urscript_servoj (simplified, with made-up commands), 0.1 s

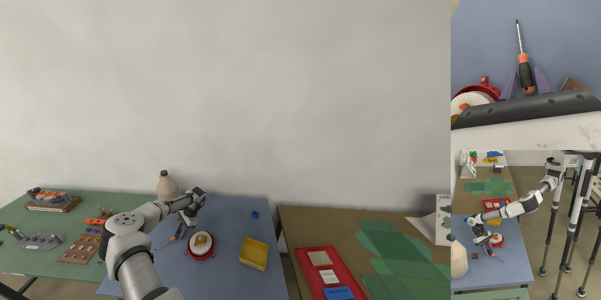R joints -51 86 117 80 -79 -93 -160, 711 222 16, -33 43 -84, 80 60 -1, 33. Torso joints 668. Base. Camera 261 -1 748, 87 -1 -49, -1 -100 0
servoj([-0.8859, 1.5021, 2.0462, 1.4026, -1.3745, -1.6281, -2.7879])
rq_move(177)
set_torso([0.668])
set_base([0.000, 0.000, 0.0000])

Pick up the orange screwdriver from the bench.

rq_move(255)
